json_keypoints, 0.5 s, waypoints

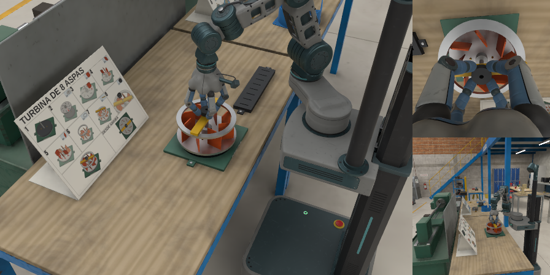R 417 160 140, 0 0 -100, 75 66 0, 34, tips 0 -26 157, 26 0 157, 0 27 157, -27 0 157. Base. Camera -61 1186 1070, 31 -66 -68, -91 -42 -1
{"arm": {"points": [417.0, 160.4, 260.2, 396.8, 142.2, 140.2, 437.8, 178.0, 140.2], "thumb": [0.0, -26.0, 156.9], "index": [26.4, 0.0, 157.2], "middle": [0.0, 27.4, 157.2], "ring": [-26.8, 0.0, 157.1]}, "base": [0.0, 0.0, 0.000]}

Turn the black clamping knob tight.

{"arm": {"points": [417.8, 160.8, 261.0, 400.4, 169.5, 140.9, 435.9, 152.3, 141.0], "thumb": [0.0, -17.4, 153.3], "index": [12.3, 0.0, 150.7], "middle": [0.0, 12.5, 151.2], "ring": [-13.4, 0.0, 151.3]}, "base": [0.1, 0.0, 0.000]}
